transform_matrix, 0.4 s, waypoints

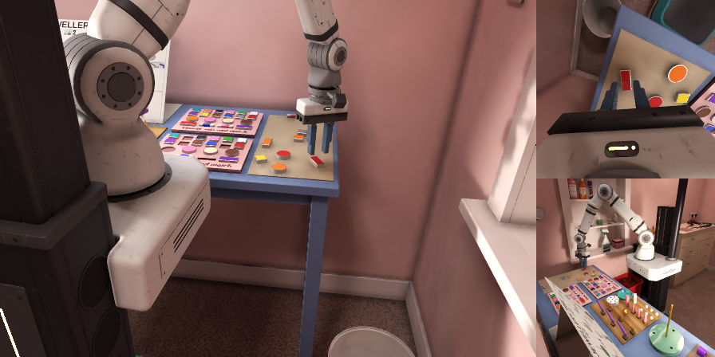R 447 -293 825, -1 1 -100, -52 85 1, 27. Base. Camera -483 -346 1229, 87 16 -47, 20 -98 2
matrix: -0.854 -0.520 -0.006 0.447 -0.520 0.854 0.008 -0.293 0.001 0.010 -1.000 0.825; gripper: 0.027
base: 0.000 0.000 0.000

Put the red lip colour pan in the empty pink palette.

matrix: -0.856 -0.517 -0.006 0.447 -0.517 0.856 0.006 -0.293 0.002 0.009 -1.000 0.801
